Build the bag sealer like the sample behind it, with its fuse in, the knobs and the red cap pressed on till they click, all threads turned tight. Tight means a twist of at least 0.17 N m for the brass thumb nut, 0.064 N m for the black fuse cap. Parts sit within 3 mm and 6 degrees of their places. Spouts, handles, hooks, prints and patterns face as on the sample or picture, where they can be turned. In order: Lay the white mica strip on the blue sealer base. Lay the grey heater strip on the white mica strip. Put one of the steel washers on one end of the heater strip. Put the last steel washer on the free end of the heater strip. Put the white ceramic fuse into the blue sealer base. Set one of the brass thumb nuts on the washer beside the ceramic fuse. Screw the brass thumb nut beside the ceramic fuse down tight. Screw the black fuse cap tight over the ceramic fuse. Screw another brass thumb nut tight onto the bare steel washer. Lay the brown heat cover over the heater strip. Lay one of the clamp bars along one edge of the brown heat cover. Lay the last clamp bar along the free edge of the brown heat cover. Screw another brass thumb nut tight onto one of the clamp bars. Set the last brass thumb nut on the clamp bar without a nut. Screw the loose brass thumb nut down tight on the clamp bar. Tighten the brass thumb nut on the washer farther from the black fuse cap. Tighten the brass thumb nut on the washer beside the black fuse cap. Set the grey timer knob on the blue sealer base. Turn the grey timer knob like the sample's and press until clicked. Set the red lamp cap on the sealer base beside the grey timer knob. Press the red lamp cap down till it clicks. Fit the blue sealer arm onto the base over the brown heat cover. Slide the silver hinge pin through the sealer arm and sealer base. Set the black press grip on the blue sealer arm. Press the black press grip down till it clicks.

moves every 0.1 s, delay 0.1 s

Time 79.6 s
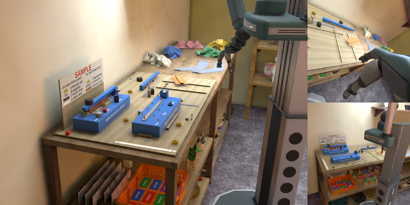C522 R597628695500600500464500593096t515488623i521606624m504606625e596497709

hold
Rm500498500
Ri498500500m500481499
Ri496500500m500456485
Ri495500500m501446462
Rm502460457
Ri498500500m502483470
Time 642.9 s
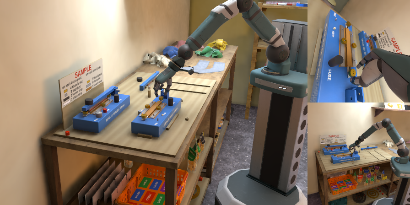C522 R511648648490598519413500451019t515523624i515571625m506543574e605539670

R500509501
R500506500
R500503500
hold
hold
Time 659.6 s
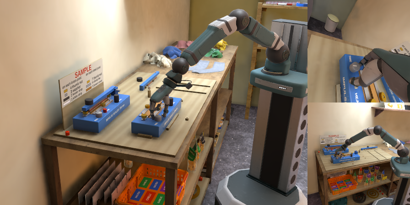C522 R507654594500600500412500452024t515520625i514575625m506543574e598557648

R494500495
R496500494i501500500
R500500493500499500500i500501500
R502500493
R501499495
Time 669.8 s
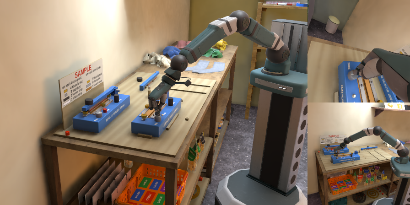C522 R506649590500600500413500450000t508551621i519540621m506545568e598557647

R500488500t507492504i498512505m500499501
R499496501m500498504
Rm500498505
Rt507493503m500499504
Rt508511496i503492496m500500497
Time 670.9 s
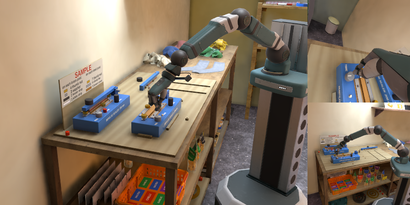C522 R506644590500600500413500450000t509549622i520542622m506545567e599555647

Ri501505502m500499500
Rt501493502i502507503m500499501
Rt501474505i500527507m500499503
Rt498453503i501550506m500499504
Rt502454500i498552499m500500506
Rt505469498i498534496m500500504
Rt505479496i497517495
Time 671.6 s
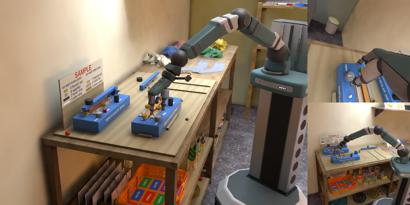C522 R506644590500600500413500450042t508508627i521589628m506543572e599555647

Ri497507498
hold
Rt501498499
Ri499501500
Rt501516502i499489502
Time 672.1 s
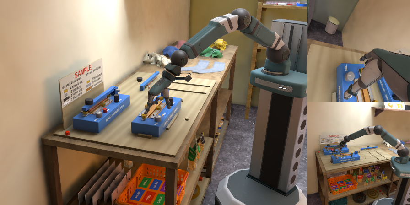C522 R506644590500600500413500450071t514488623i517606624m506543574e599555647

Rt501517502i499488502
Rt501515501i499488500
Rt500511500
Rt500512500i499498498
Rt500513500i500492499
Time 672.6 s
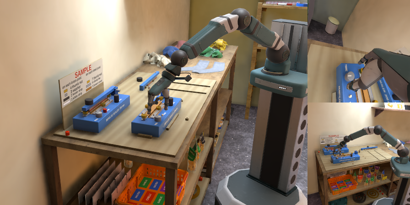C522 R506644590500600500413500450044t515507625i515589626m506543574e599555647

Rt500511500i500488500
Rt500509500i500488500
Rt500506500i500488500
Rt500502500i500495500
Rt500502500i500494500
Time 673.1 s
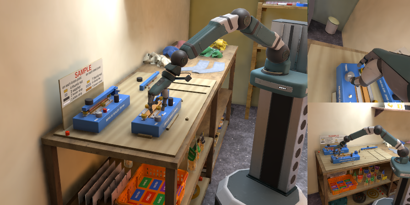C522 R506644590500600500413500450022t515523625i515575626m506543574e599556647

Rt501504499i501495499
Rt502517496i502483496m500500498
Rt501507499i501493499m500500499
Rt500495501i499503501m500500501
hold
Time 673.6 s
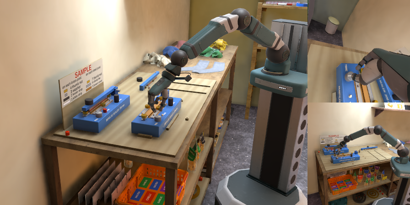C522 R506644590500600500413500450003t516534623i517561623m506543573e599556647

hold
B500500504
B500500514
R500500500 B500500529
R501500499 B500500544
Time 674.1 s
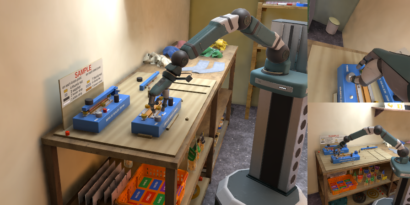C522 R507644587500600500414500449016t515525625i515568625m506543575e600556646

R501500499 B500500556
R501500499 B500500565
B500500571
B500500574
R500500500 B500500574
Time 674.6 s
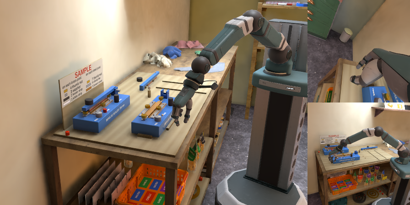C522 R533644555500600500426500432016t515525625i515568625m506543575e611556632

B500500569
B500500562
B500500552
B500500540
R499500501 B500500525
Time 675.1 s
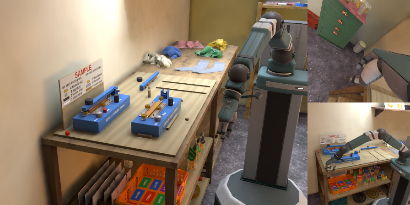C522 R570644525500600500445500417016t515525625i515568625m506543575e627556619

B500500511
R498500501
hold
hold
hold
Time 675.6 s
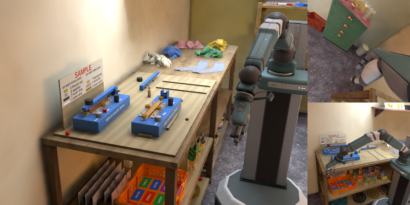C522 R578645521500600500449500414016t515525625i515568625m506543575e631556617

R490498512500502500500
R479497524500505500500
R470495534500507500500
R466495538500508500500
R464494540500509500500
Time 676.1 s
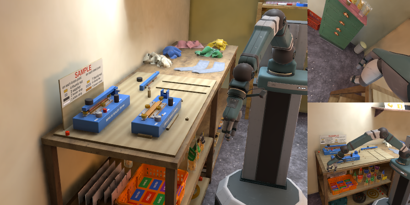C522 R570643530500600500443500417016t515525625i515568625m506543575e628552622

R464494541500509500500
R464494542501508500500
R463494541501508500500
R463494542500509500500
R463494542500509500500
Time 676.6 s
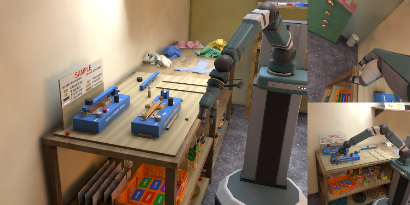C522 R552640551500600500431500427016t515525625i515568625m506543575e623547632

R463494542500509500500
R463495541500509500500
R464495541500509500500
R464494542501509500500
R463494543501509500500
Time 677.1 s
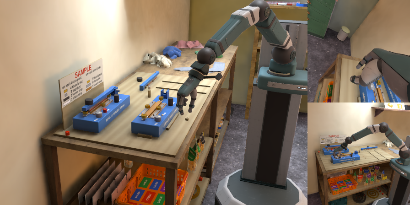C522 R533637572500600499420500440016t515525625i515568625m506543575e617545640

R463494542500509500500
R463494542500509500500
R463494541500508501500
R464494542500508501500
R465494541500508500500
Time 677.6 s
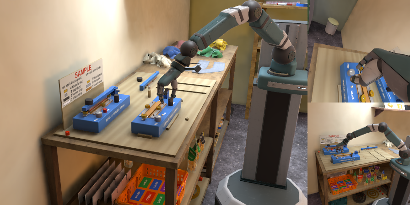C522 R514634594500600500411500454016t515525625i515568625m506543575e610547648

R470495536500507500500
R476497528500505500500
R487498516
R495499506
hold
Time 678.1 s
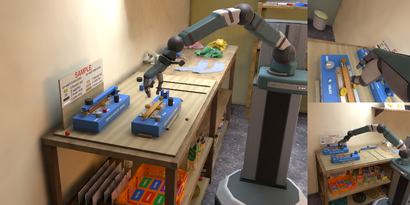C522 R500632609500600500407500464016t515525625i515568625m506543575e604551654

R500500501500500500500
hold
B504500500
B510500500
B519500501
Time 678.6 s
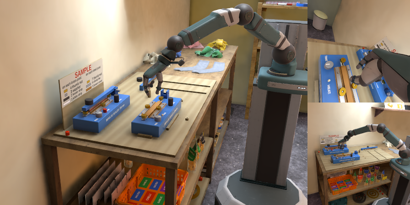C522 R500632609500600500407500464016t515525625i515568625m506543575e603551654

B526500501
B534500500
B540500500
B547500500
B552500501
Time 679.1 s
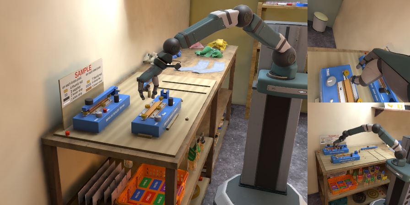C522 R494632593500600500407500464016t515525625i515568625m506543575e599551640

B557500500
B562500500
B566500500
B570500501
B572500501
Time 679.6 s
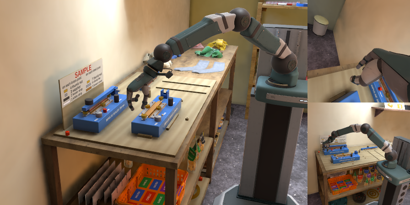C522 R484632562500600500407500463016t515525625i515568625m506543575e589551610

B573500501
B574500500
B574500500
B573500500
B571500501
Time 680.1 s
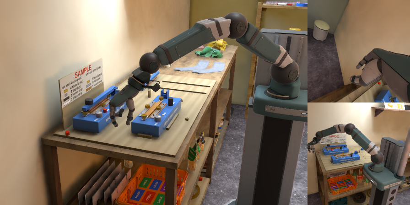C522 R471632525500600500407500463016t515525625i515568625m506543575e576551573

B569500501
B564500501
B560500500
B555500500
B551500500
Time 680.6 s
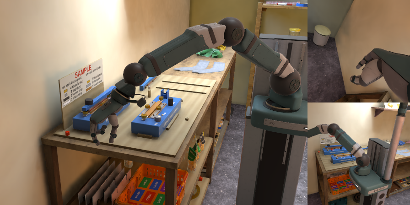C522 R460632492500600500407500463016t515525625i515568625m506543575e565551540

B545500501
B538500500
B531500500
B523500500
B515500500
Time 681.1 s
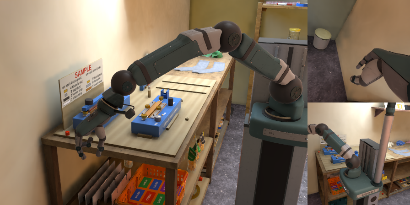C522 R454632472500600500407500463016t515525625i515568625m506543575e558551518

B508500500
B502500497
B500500490
B500500480
R499500500 B500500469
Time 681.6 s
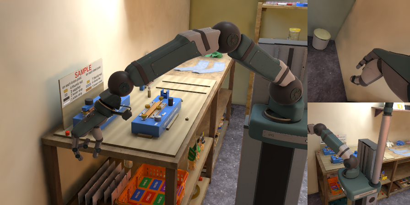C522 R451632472500600500406500465016t515525625i515568625m506543575e556551515

R499500500 B500500459
B500500450
R500500501 B500500443
B500500437
R500500501 B500500430
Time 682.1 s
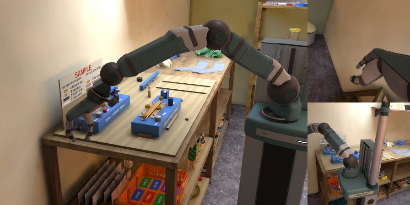C522 R440632503500600500402500481016t515525625i515568625m506543575e551551526

B500500425
B500500421
B500500419
R500500501 B500500417
B500500417
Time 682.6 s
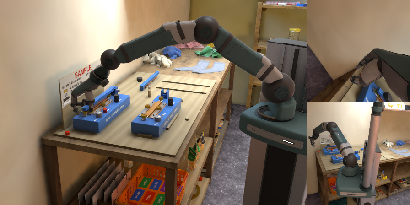C522 R433632558500600500400500510016t515525625i515568625m506543575e546551548

B500500418
B500500422
B500500426
B500500430
B500500437
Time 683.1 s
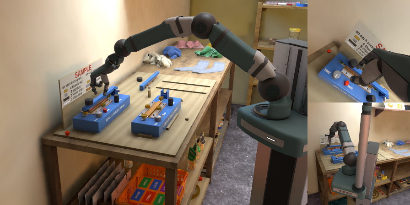C522 R442632613500600500408500538016t515525625i515568625m506543575e548551571

R500499499 B500500444
B500500453
B500500461
R500500500 B500500471
B500500481
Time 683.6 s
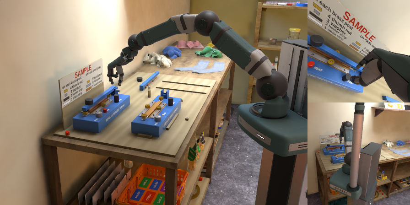C522 R456632644500600500416500554016t515525625i515568625m506543575e553551585

R500500499 B500500491
R500500499
R500500499
hold
hold
hold
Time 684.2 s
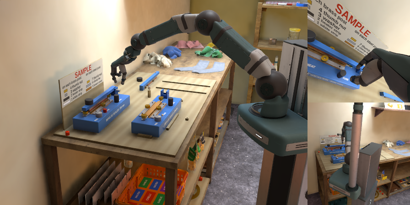C522 R458632648500600500417500556016t515525625i515568625m506543575e554551588

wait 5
R500500501
hold
hold
hold
B504500499
B514500499
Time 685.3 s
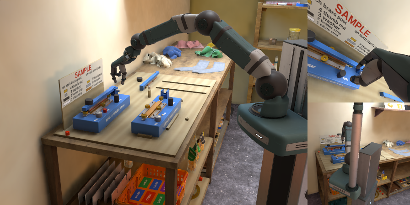C522 R458632648500600500417500556016t515525625i515568625m506543575e554551588

B524500500
R498501499 B524500500
B514500500
hold
hold
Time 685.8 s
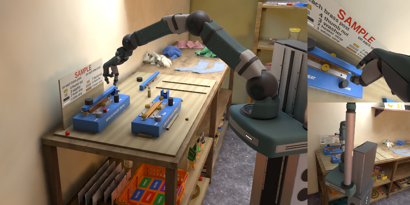C522 R449632646500600500417500556016t515525625i515568625m506543575e545551586

hold
hold
hold
hold
R499485499
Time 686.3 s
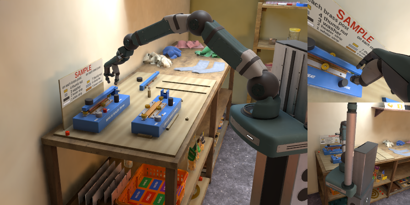C522 R450632646500600500417500556016t515525625i515568625m506543575e545551586

R498471496
R492462486500497500500
R485463475500495500500
R477472465500493500500
R474483459500492500500
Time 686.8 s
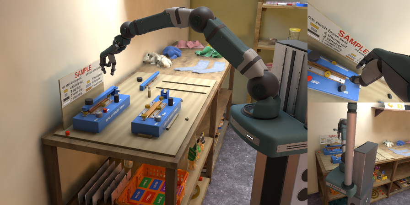C522 R445616639500600500415500552016t515525625i515568625m506543575e547547582

R471492455500492500500
R470496453500492500500
R470498452500492500500
R470497453500492500500
R470497453500492500500
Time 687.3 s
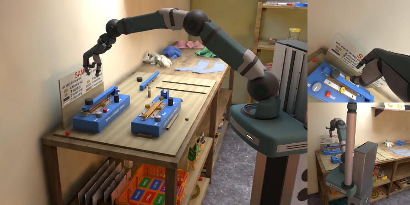C522 R431613616500600500408500539016t515525625i515568625m506543575e541549574

R471498453500492500500
R471501452500492500500
R471505453500492500500
R474517458500493500500
R478530465500495501500
